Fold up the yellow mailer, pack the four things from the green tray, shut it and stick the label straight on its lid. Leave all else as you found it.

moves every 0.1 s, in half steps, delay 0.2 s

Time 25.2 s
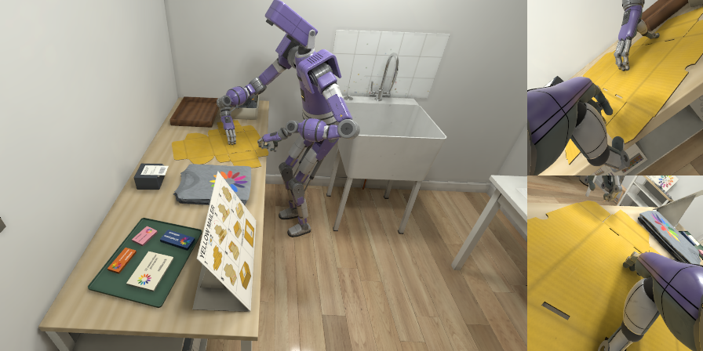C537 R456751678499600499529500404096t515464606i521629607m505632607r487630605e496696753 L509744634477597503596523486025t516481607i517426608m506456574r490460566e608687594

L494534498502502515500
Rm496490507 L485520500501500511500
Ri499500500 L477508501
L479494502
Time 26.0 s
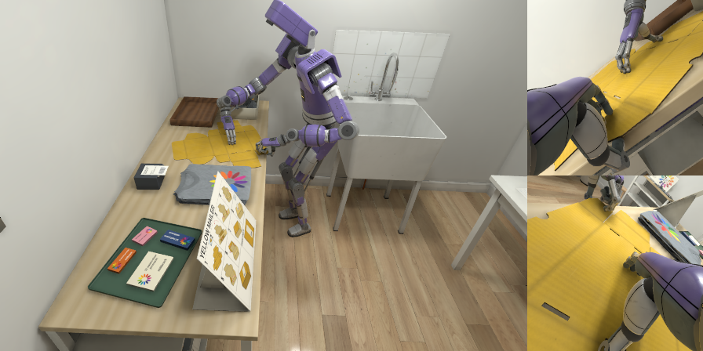C537 R456750677499600499529500404096t515464606i520629607m503632607r487630605e496696753 L504749634466594505593534486025t516481607i517426608m506456574r490460566e609691600

Ri500500499m497488508 Lt500499499
hold
hold
Rm498487508 Lt501499500
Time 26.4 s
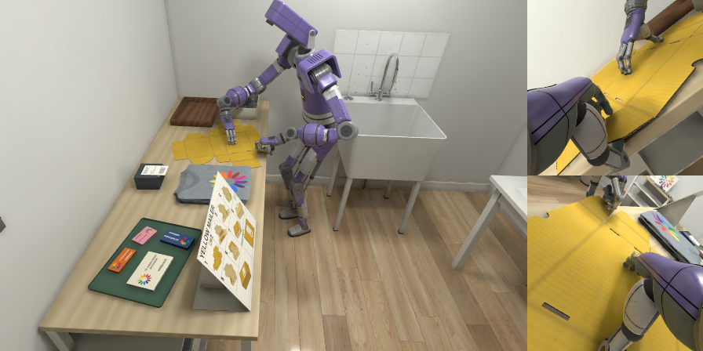C537 R456750677498600499529500404096t515464606i521630607m503632607r487630605e496696753 L504748634468595505593533486025t516481606i517426608m506456574r490460566e608691599

L498502506501496498500
L497502518501488496500
Rm498487508 L495500530501480496500
L493498538501476498500t500499499
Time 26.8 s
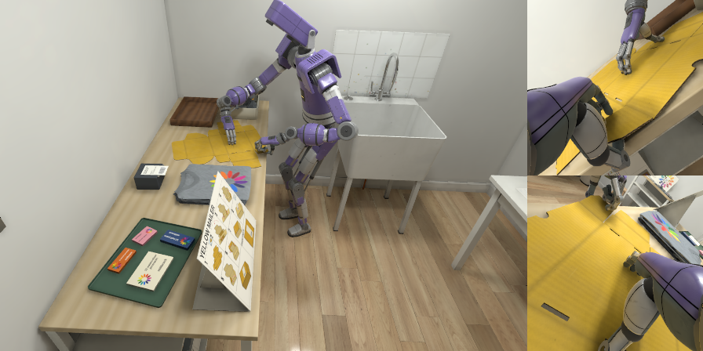C537 R456750677498600499529500404096t515464606i521630606m504631607r487630605e496696753 L504748635468595504594532489025t517481607i517426608m506456574r490460566e609693602

Rm498487508 L490496539501476498500
L489494538500480500500
L486492540500484500500e496530568
Rm498487508 L487492542500488500500
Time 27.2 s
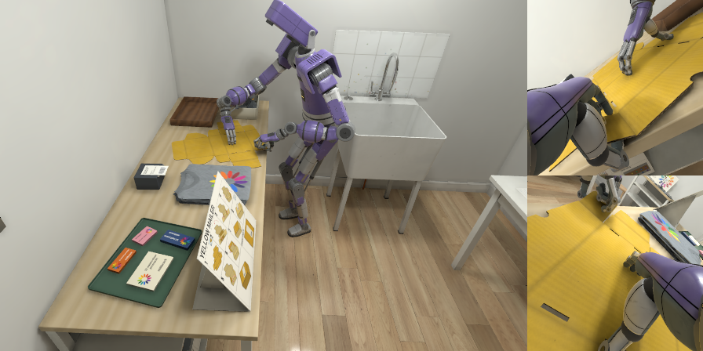C537 R456750677498600499529500404096t515464606i521630606m504631607r487630605e496696753 L502747642469595499595531504024t515480606i517426608m506456574r490460566e611702619

Rm500488508 L482484539501492498500t504500500
L476468532502496494500
L465454521501498490500t506499499
L457450506502498486500r499500500
